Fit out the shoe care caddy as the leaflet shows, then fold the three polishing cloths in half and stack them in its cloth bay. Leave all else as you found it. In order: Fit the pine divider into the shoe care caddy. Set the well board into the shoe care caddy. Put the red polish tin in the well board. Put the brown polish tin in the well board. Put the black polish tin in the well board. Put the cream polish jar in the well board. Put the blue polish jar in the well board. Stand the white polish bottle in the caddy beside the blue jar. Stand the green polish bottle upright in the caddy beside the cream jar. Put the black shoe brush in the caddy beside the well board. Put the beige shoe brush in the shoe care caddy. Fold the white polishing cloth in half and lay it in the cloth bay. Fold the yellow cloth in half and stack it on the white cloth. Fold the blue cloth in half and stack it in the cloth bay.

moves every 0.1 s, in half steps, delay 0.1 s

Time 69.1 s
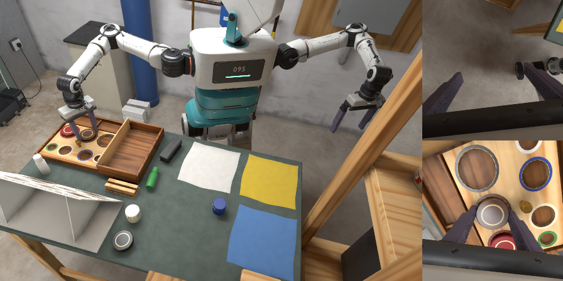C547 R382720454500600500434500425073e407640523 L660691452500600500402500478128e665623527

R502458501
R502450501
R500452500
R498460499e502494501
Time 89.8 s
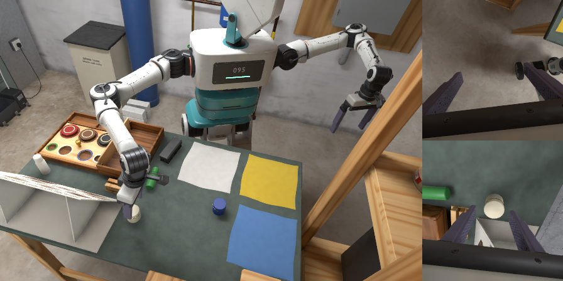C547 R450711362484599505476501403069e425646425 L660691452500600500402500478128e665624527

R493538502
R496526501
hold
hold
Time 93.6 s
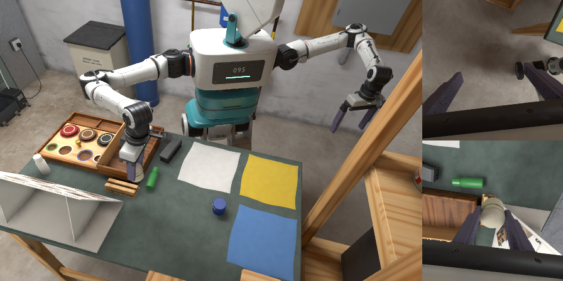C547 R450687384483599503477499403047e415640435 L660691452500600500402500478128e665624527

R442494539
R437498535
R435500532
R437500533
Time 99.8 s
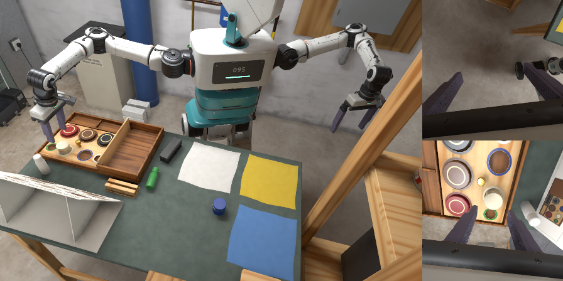C547 R366698432484599504477500403062e399634501 L660691452500600500402500478128e665623527

R540442489
R553452483
R566468477
R573486473499500497500e498490480
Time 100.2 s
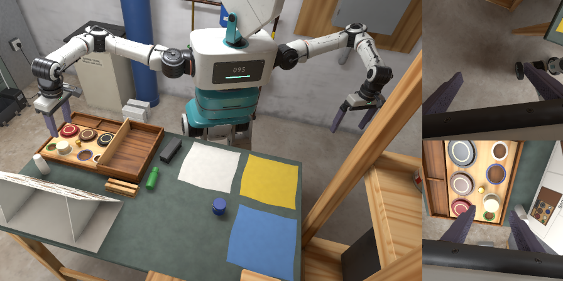C547 R376686429483598504477500403070e399632500 L660691452500600500402500478128e665623527

R576498472499500496500
R576502472499500496500
R576500470e497496473
R576500472499500496500e499488468
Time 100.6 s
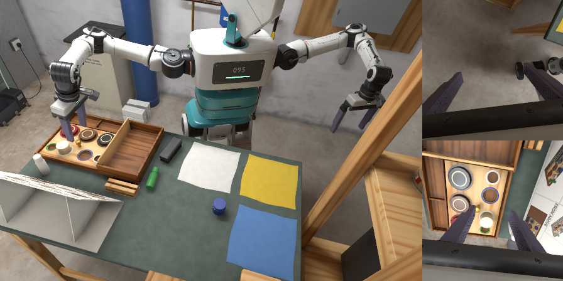C547 R393685423485599503477500403070e399631495 L660691452500600500402500478128e665623527

R578502472e496502463
R576502472499500496500
R575502469
R576502472499500497500
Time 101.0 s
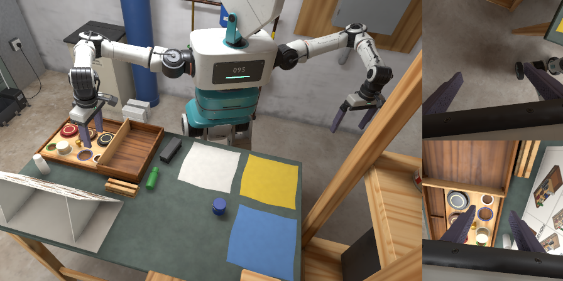C547 R410686416487599503476500403070e398632487 L660691452500600500402500478128e665623527

R578502472499500497500
R576500472499500496500
R574502471499500496500
R576502472
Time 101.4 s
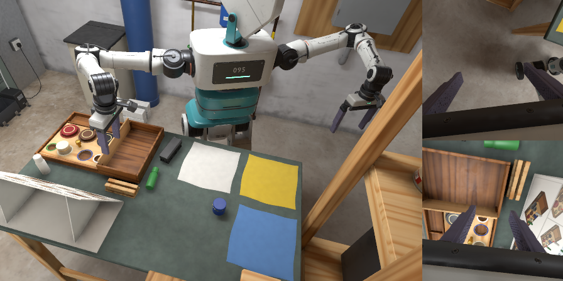C547 R427686410489599503476500403070e398637473 L660691452500600500402500478128e665623527

R576502472499500497500
R576502470499500496500e524530426 Le500500500
R576500470e526516426
R576498472499500497500e530506432
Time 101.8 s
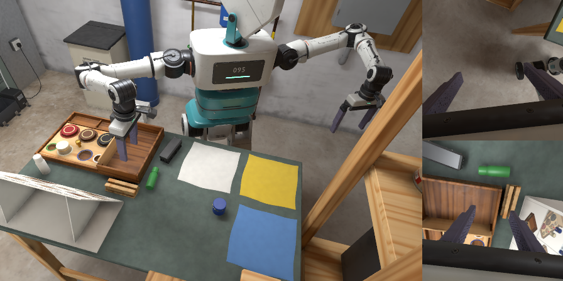C547 R444686403491600502476500403070e402646456 L660691452500600500402500478128e665623527

R576502472499500497500e533506437
R576502472499500496500e537504439
R576502472e540500440
R576500472499500497500e538488446
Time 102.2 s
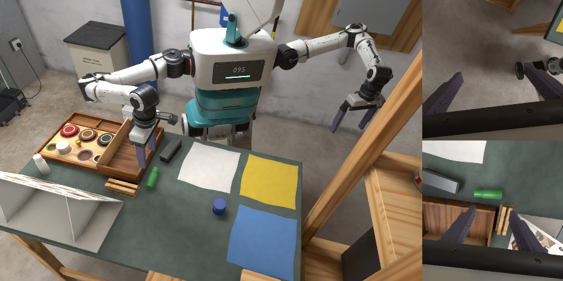C547 R461686397493600502476500403070e410647441 L660691452500600500402500478128e665623527

R576500472497500497500e539480450
R576500472498500495500e541474455 Le500500500
R576502472e548470455
R576502470e549468458
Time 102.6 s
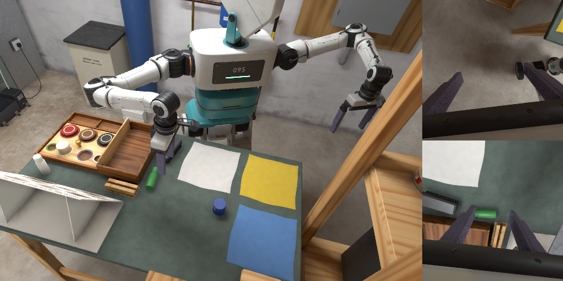C547 R478687391495600501476500403070e420643430 L660691452500600500402500478128e665623527

R578500471499500496500e553474459
R576500472498500495500e551480465
R575502474e554480466
R576500472499500497500e558482468
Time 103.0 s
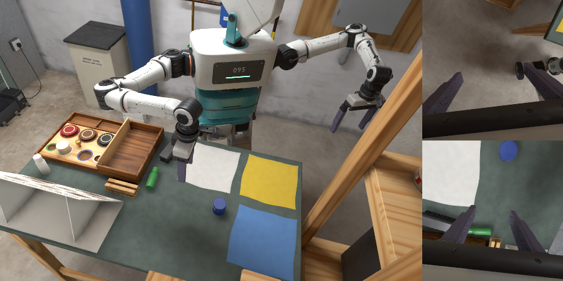C547 R495687384497600501476500403070e432637420 L660691452500600500402500478128e665623527

R576500470499500496500e562488469
R576504472498498495500
R573508473
R567524473499500497500
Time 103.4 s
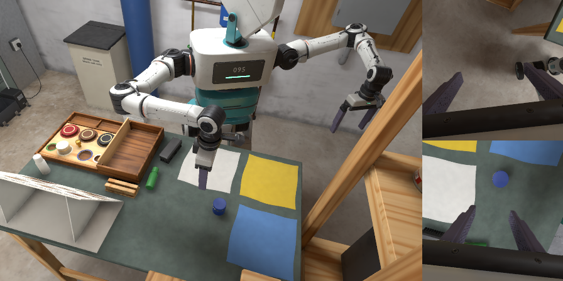C547 R512687378499600501476500403070e446634413 L660691452500600500402500478128e665623527

R557542476
R540562482
R524572487
R513578492
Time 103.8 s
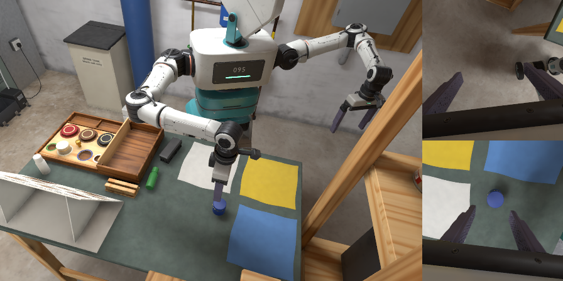C547 R523698373499600501476501403070e457638409 L660691452500600500402500478128e665623527

R508578494
R505572498
R503562499
R501546498
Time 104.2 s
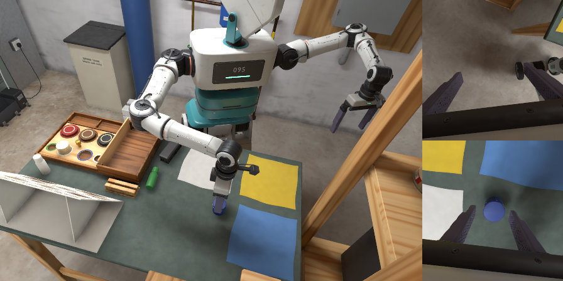C547 R525715372500600500476500403070e459646409 L660691452500600500402500478128e665623527

R498530499
R500516500
hold
hold
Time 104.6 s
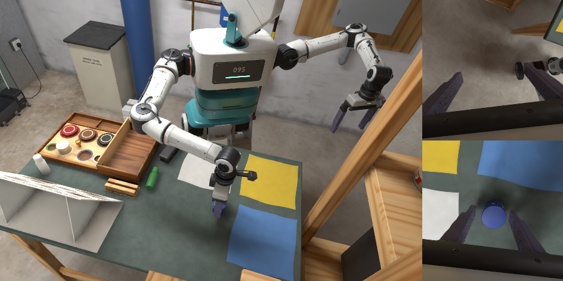C547 R525721372500600500476500403070e459649409 L660691452500600500402500478128e665623527

hold
R499498497498500499495
R497498497
R497500497
hold
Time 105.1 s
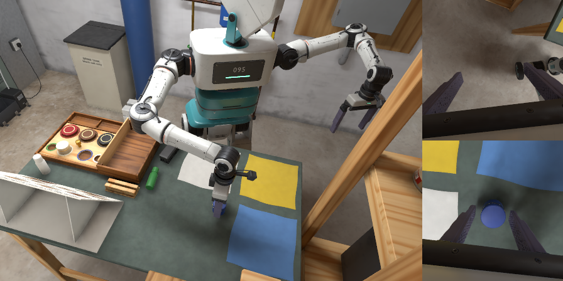C547 R524720372500600499476499403067e459649409 L660691452500600500402500478128e665623527

R500500500502500501495
hold
R502500501500500500495
hold
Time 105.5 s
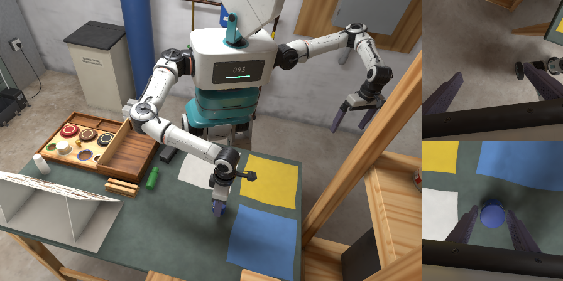C547 R524720372500600500476500403055e459649409 L660691452500600500402500478128e665623527

R500500500500500500495
hold
R500500500500500500495
hold
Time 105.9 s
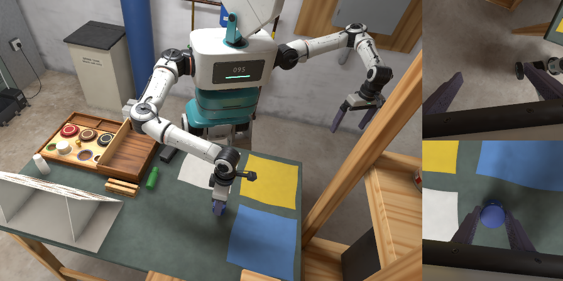C547 R524720372500600500476500403047e459649409 L660691452500600500402500478128e665623527

R500500500500500500495
hold
R500498500
R497482501
R497464501
R497444503
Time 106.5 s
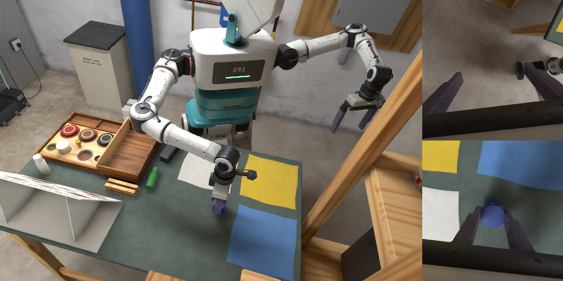C547 R524718372500600500476500403047e459649409 L660691452500600500402500478128e665623527

R497432503
R497428503
R494428504
R489428507
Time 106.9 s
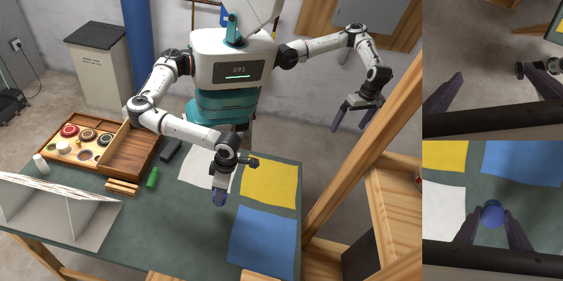C547 R523705372500600500476500403047e458643409 L660691452500600500402500478128e665623527

R482432509
R469440515
R455452518
R445470523
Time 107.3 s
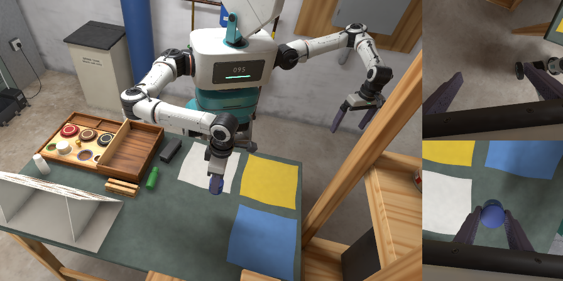C547 R518689375500600500476500403047e454636410 L660691452500600500402500478128e665623527

R437484527
R433494527
R432498525e435498532
R434500525
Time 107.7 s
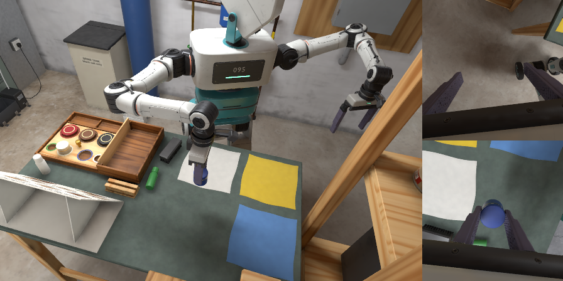C547 R504686381500600499476500403047e441635415 L660691452500600500402500478128e665623527

R433498527
R433498527
R433500527
R433500527
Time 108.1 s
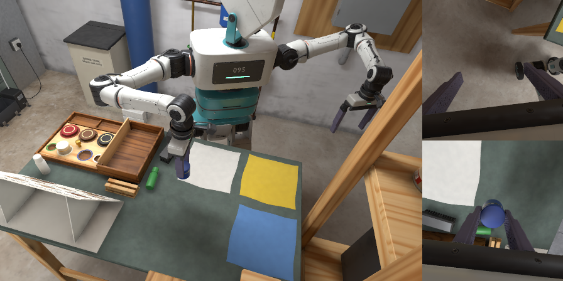C547 R489686387500600499476500403047e428636423 L660691452500600500402500478128e665624527

R434500525
R434500525
R433498527
R433498527
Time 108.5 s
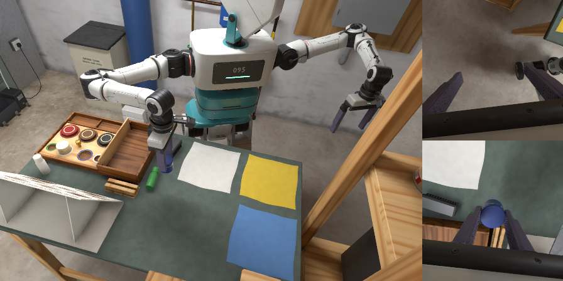C547 R474686392500600500476500403047e416638434 L660691452500600500402500478128e665624527

R434498525
R434500525
R431500527
R431498527
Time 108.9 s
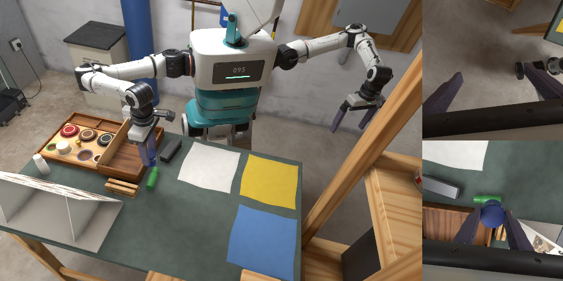C547 R459686398500600500476500403047e407640446 L660691452500600500402500478128e665624527

R434498525
R434500525
R433500527
R433498527
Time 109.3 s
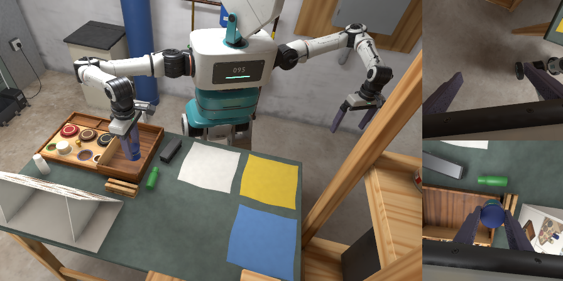C547 R444686404500600500476500403047e401642459 L660691452500600500402500478128e665624527

R433498527
R434500525
R434500525
R433500527e495512549
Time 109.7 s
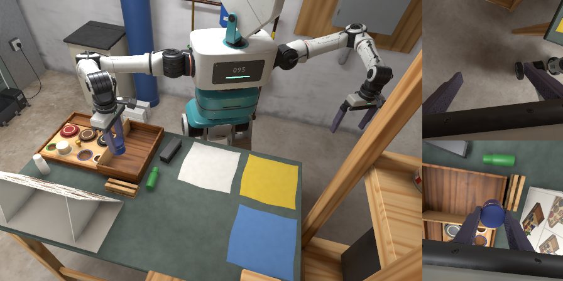C547 R429686410500600500476500403047e398644472 L660691452500600500402500478128e665624527

R433500527e498512546
R434498525e497504544
R434498525e498492546
R433500527e500484547 Le499496502
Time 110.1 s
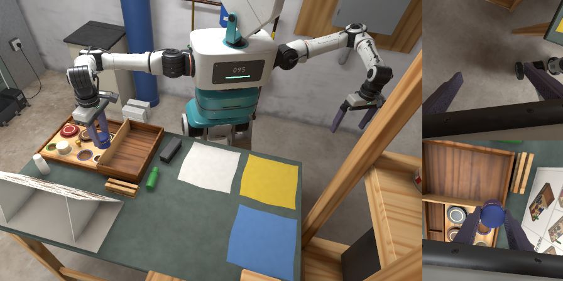C547 R414685416500600500476500403047e397646483 L660691452500600500402500478128e665623527

R434500525e504478544
R434498525e504476542
R434500525e506468543
R438512525e507466539
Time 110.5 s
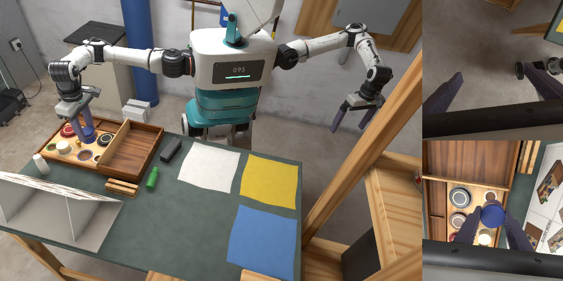C547 R399686422500600500476500403047e397641493 L660691452500600500402500478128e665623527

R445528523e508466531
R460548516e508476526
R478562509e504496518
R487568506
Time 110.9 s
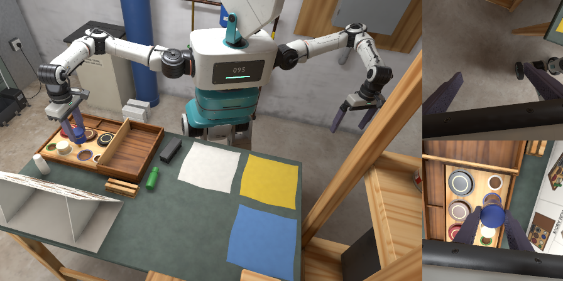C547 R388694426500600500476500403047e399634500 L660691452500600500402500478128e665623527

R492568504
R497564501
R500554500
R502540501
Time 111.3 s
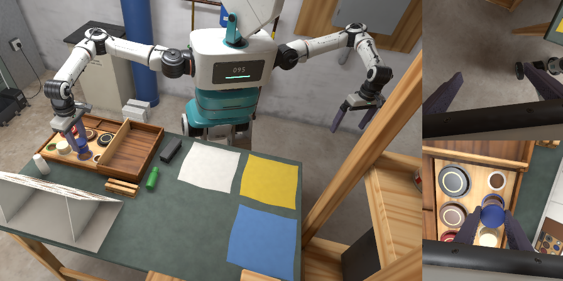C547 R387709427500600500476500403047e399635501 L660691452500600500402500478128e665623527

R502526501
R500512500
hold
hold
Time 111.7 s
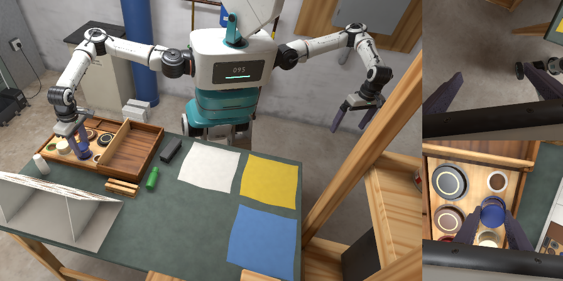C547 R387714427500600500476500403047e399635500 L660691452500600500402500478128e665623527

hold
R501506498
R501514498
R500516500
R500516500
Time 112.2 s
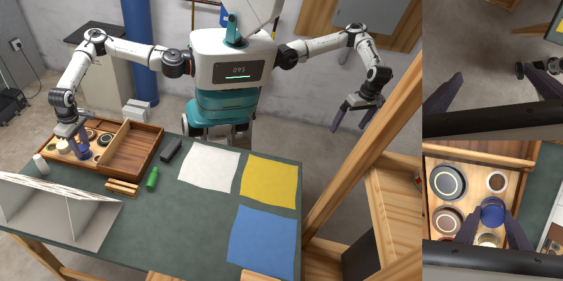C547 R387716427500600500476500403047e399635500 L660691452500600500402500478128e665623527

R500514500
R500510500
hold
hold
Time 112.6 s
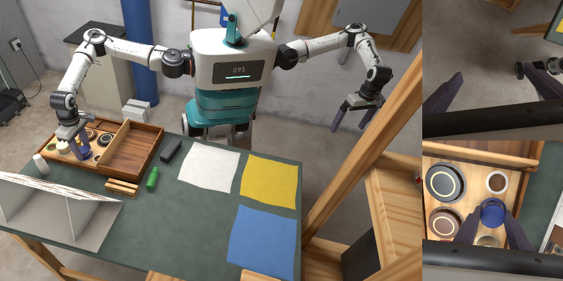C547 R387718427500600500476500403047e399635499 L660691452500600500402500478128e665623527

R501500503
R501498504
R500498506e501506509
R502498505
hold
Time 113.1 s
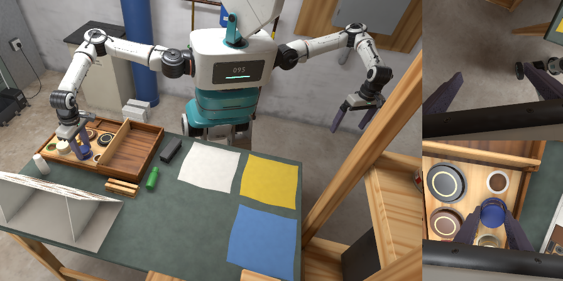C547 R387718427500600500476500403047e399636500 L660691452500600500402500478128e665623527

hold
hold
R499500502
hold
hold
R499500502500500500515
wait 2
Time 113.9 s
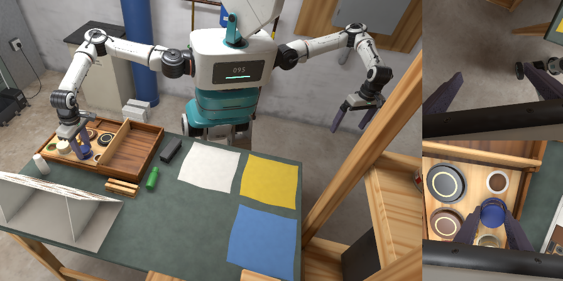C547 R387718428500600499476500403047e399636501 L660691452500600500402500478128e665623527

R500496500
R500470500
R500444500
R500432500
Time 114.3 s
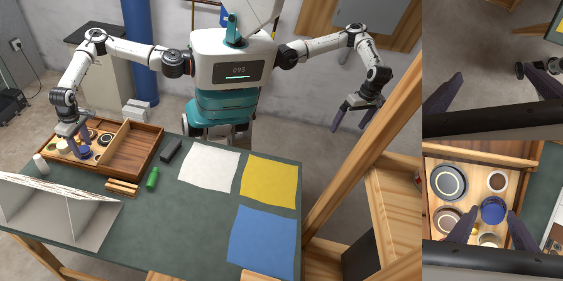C547 R387714428500600500476500403062e399636501 L660691452500600500402500478128e665623527

R500432500
R500444500e500500500
R500458500e499504497
R501476498
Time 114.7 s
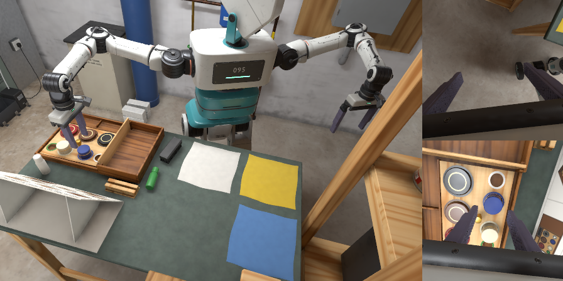C547 R387700428500600499476499403062e400634502 L660691452500600500402500478128e665623527

hold
hold
hold
hold
R489490494500500500496
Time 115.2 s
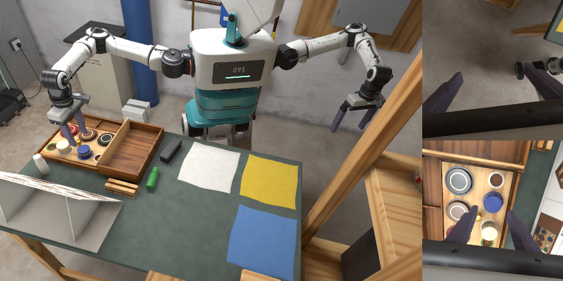C547 R387698428500600500476500403062e400634502 L660691452500600500402500478128e665623527

R477480488
R465474479
R457472472
R451480470
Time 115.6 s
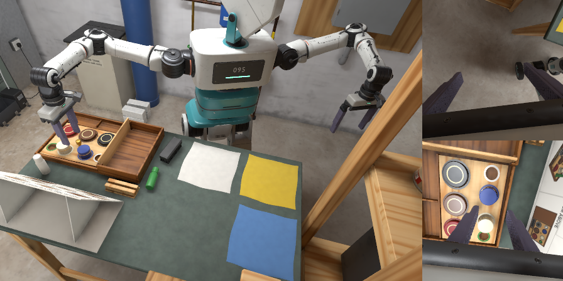C547 R381694424500600500476500403058e399634498 L660691452500600500402500478128e665623527

R447490469
R446496466
R444500465
R444502465
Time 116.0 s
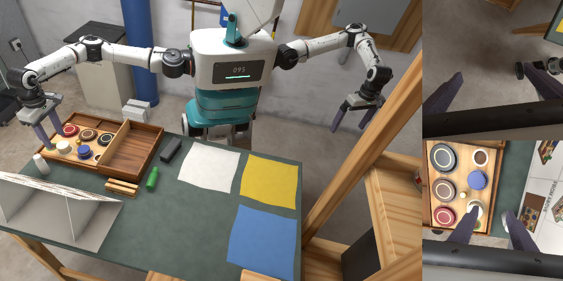C547 R370691417501600500476500403058e397636487 L660691452500600500402500478128e665623527

R444502465
R446508468
R451518470
R467538480
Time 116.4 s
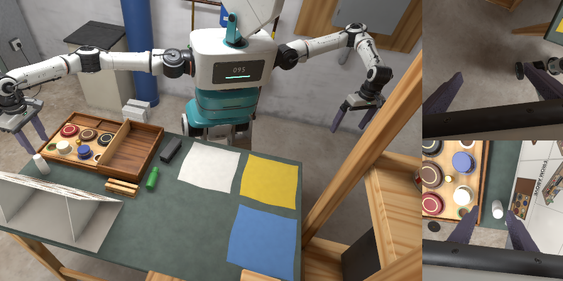C547 R358693410501600500476500403058e398639473 L660691452500600500402500478128e665623527

R482554490
R491560497
R496560499
R498556499
